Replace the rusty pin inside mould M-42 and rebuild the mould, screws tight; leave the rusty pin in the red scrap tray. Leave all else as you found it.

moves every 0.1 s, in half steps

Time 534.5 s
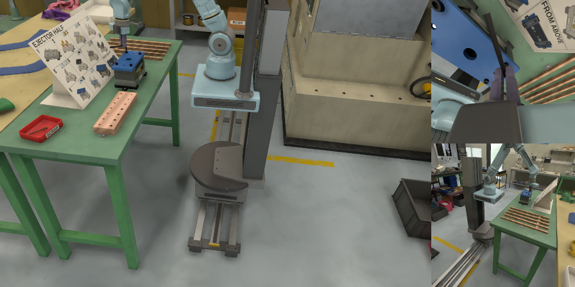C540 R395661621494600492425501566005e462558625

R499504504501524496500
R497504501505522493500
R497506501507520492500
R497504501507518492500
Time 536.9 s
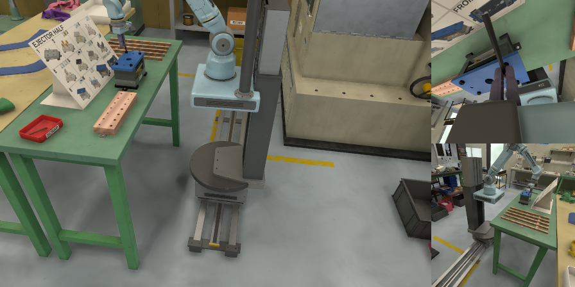C540 R393662624505600496542501591005e455562615

R502504505500538500500
R502504505500538500500
R502504505501534498500
R501504503501524498500
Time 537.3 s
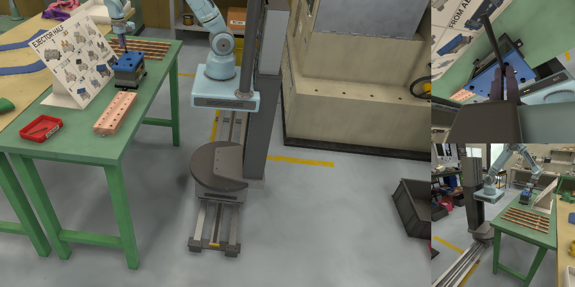C540 R393662625504600495561501579005e455562613

R501504503498518499500
R503504503498518499500
R503504503500516500500
R503506503501516498500
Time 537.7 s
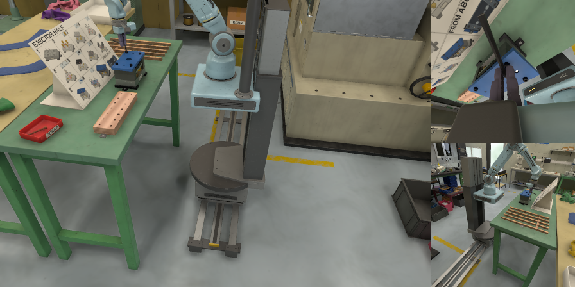C540 R393662625504600495567502574005e455562613

R503504503501516498500
R503504503501516498500
R503504503500518500500
R503504503500518500500
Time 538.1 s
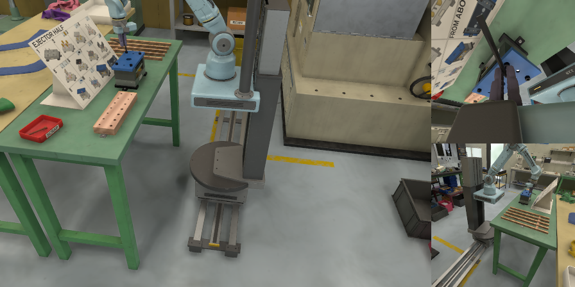C540 R393662626503600494574502567006e456562612

R503504503501516498500
R503504503501516498500
R503504503500518500500
R505504504498518499500
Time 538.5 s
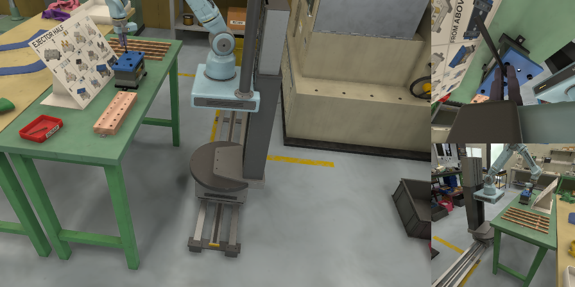C540 R393662626502600494579502561007e456562612

R505504504499518497500
R505504504501518498500
R505504504501516498500
R505504504501516498500
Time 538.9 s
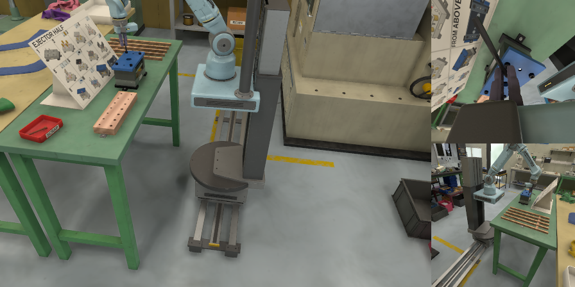C540 R394662626502600494584501554007e456562612

R505504504501518498500
R507504503500518500500
R507504503500518500500
R507504503499518497500
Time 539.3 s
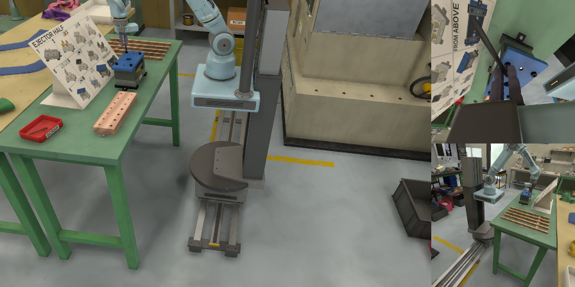C540 R394662626501600494588502547008e456561611

R507504505500518496500
R507504505499518497500
R507504503499518497500
R507504503499518497500
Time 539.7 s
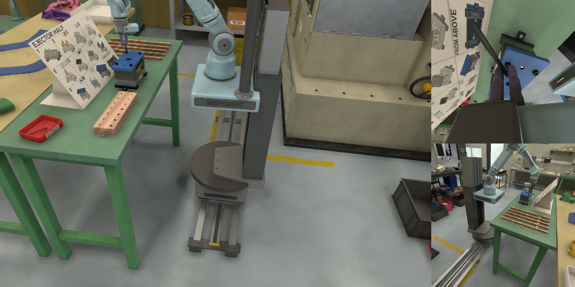C540 R394662626500600494592502539008e456561610

R507504503499518497500
R509504504500518496500
R509504504500518496500
R509506504499518497500
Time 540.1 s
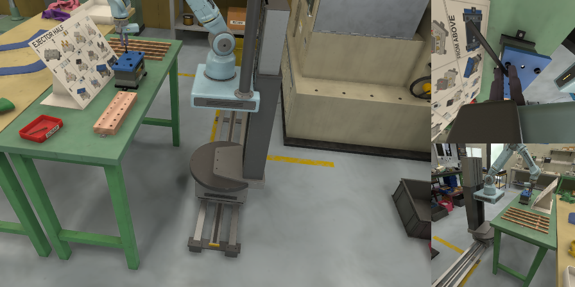C540 R394662627499600494595503531009e457561610

R509504504499520497500
R509504504500520496500
R509504504500518496500
R509506504497518497500
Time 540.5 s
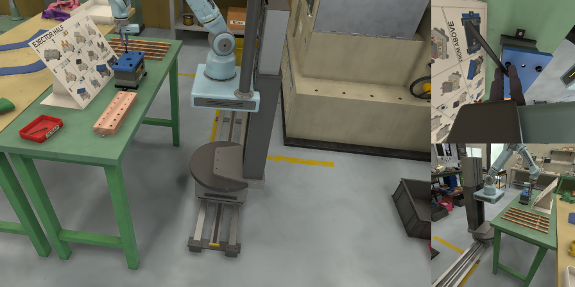C540 R394662627499600494597503523009e457561609

R500500500500500500500
hold
hold
hold
hold
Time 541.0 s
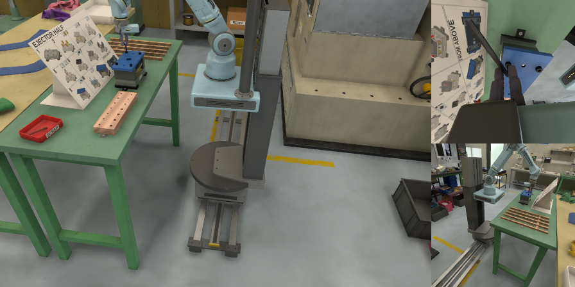C540 R394662627499600494597503525009e457561609

R504500501499486497500
R506502502499472497500
R504502501499482497500
hold
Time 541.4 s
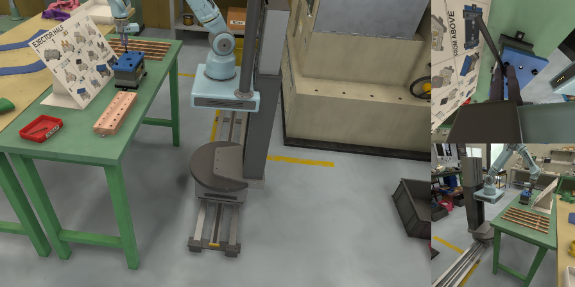C540 R395662627501600493592502539006e456561610

hold
R500502500500486500500
R498502499500472500500
R498502499500480500500
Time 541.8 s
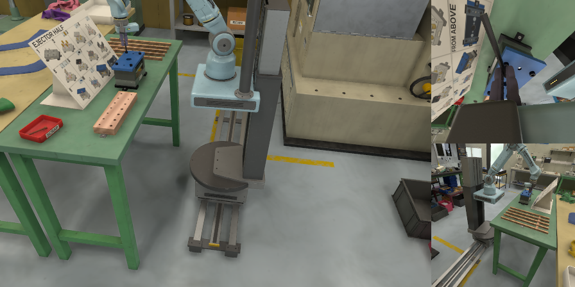C540 R394662627502600493587501549005e456561611

hold
hold
R500498500500500500500
hold
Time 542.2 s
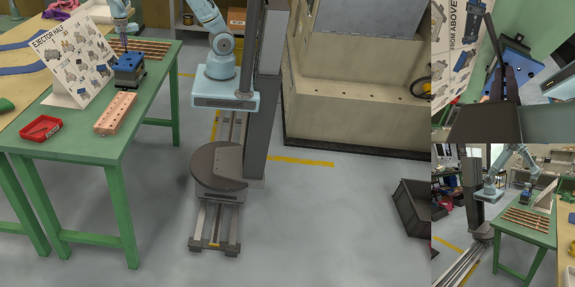C540 R394662627502600493586501551005e456561612

R500500500
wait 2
R500494500
R499486502
R499470513502498501500
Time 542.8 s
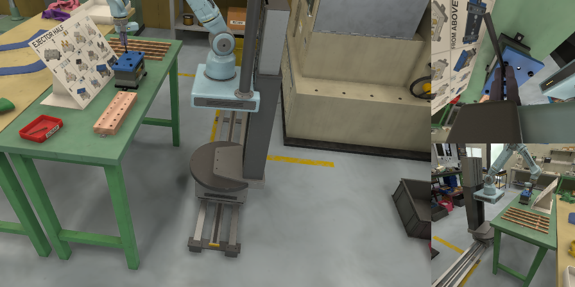C540 R394660627502600493586501551005e457561612

R502462529504492500500
R503476555515476501500
R500498577527460502500
R502510595533452502500
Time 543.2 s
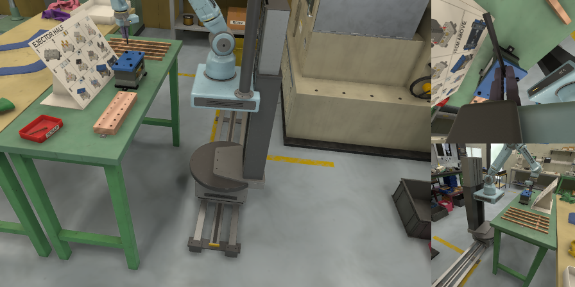C540 R395656638502600505575496565005e459560614

R502512608535448503500
R499512613535448505500
R499514613535448505500
R500512611535446503500
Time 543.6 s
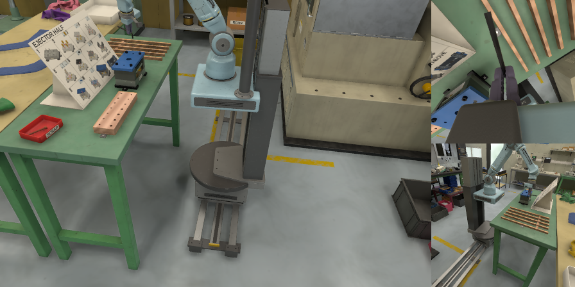C540 R395658662492595529546478586005e458560618

R499512613537446504500
R498512611536448505500
R499510609535448505500
R495510603535446503500
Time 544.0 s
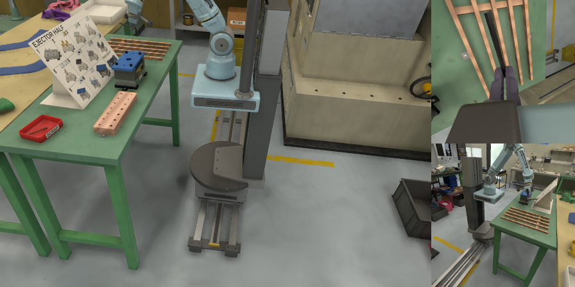C540 R395661686475585547510454588005e455562624

R489514594535446503500
R480518580535448505500
R469522563531450508500
R449532549529446509500
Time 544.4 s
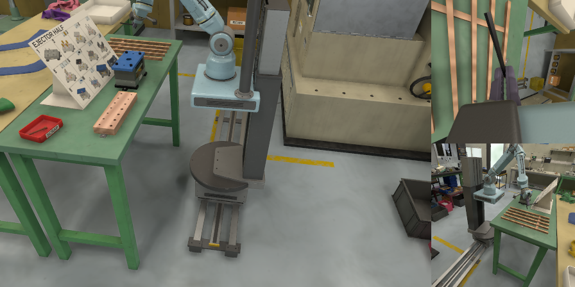C540 R390664704453571552479434572005e446570628

R432542543529444509500
R420548529528444511500
R413550514527442513500
R410550506525442512500
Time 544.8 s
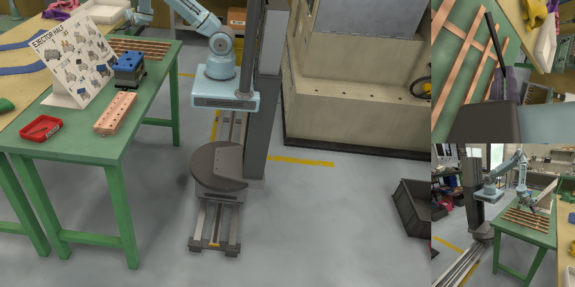C540 R374674710428557540459419543005e432587635

R414548506526444510500
R428542502522452509500
R444534500516464508500
R470518499509480505500
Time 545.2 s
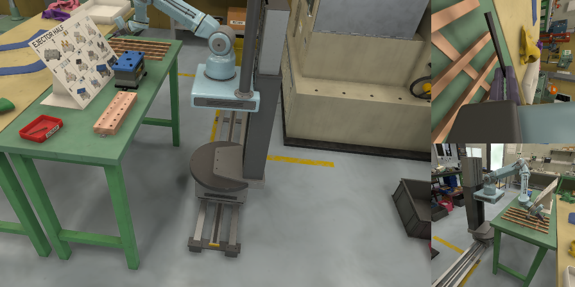C540 R358683711415548521454412514005e425603645

hold
hold
hold
R498518499500496500500
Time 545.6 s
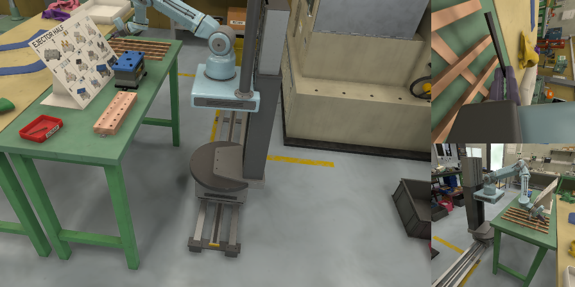C540 R357684711414547518455412511005e425604646

R497534497502492501500
R499536497502494501500
R500524500500498500500
R500518500
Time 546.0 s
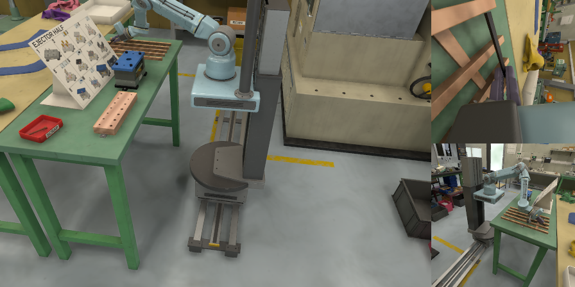C540 R357690711413547515454412509005e424609649

R500516500
R501518498
R500520500
R498518499
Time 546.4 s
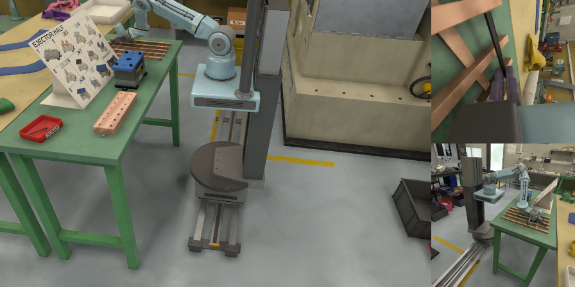C540 R357693711412546516455411508005e423611649

R498514499
hold
R501508498
hold
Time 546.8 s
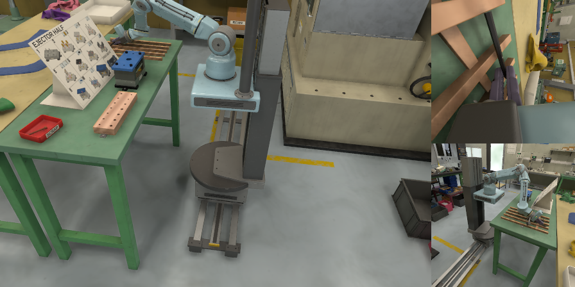C540 R357694711412546516455411508005e423612650

hold
R501506498499500497519
R501508498
R503506499
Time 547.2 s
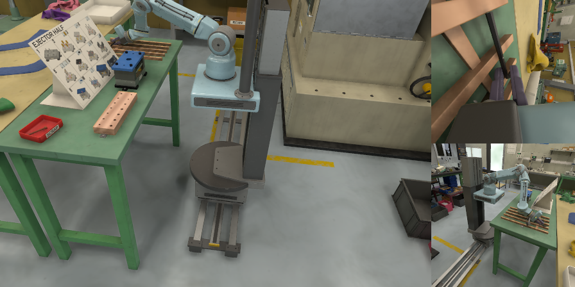C540 R357695711413546515454411509017e423612650

R507500498
R520494497
R530486494
R534478494
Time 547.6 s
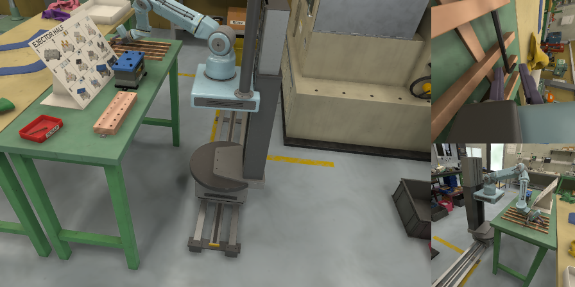C540 R361693710413547515454412509025e424609649

R534474494500500500535
R543462495
R552446494
R558436494
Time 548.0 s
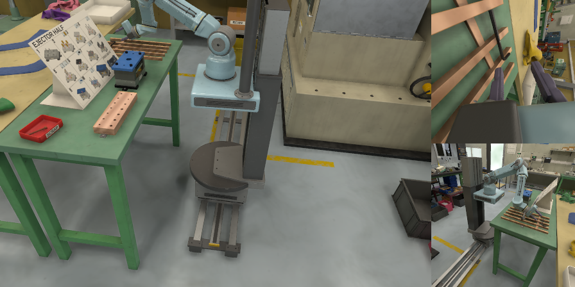C540 R371685709413547516454411509050e428599649

R558436494
R549446495
R536458497e523462490
R518480498
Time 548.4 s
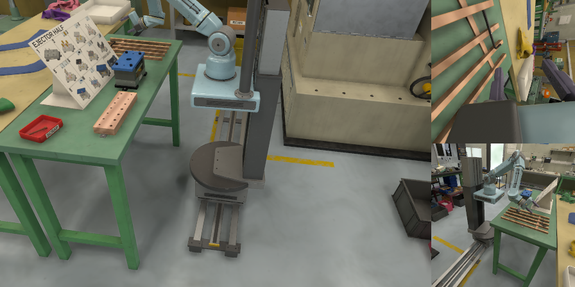C540 R381673708413547516454411509060e435587647

hold
hold
hold
hold
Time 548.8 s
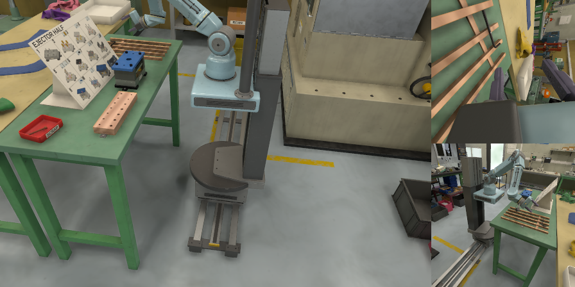C540 R382672707413547516454412509060e436587646

hold
hold
hold
hold
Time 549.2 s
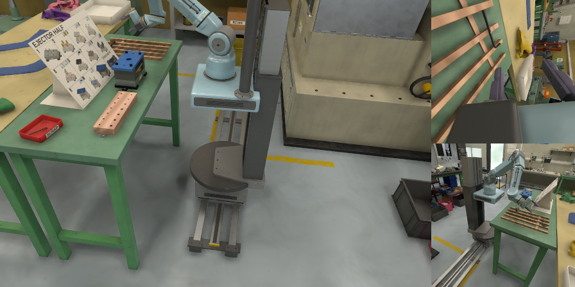C540 R382672707413547515454412509060e436587646

done
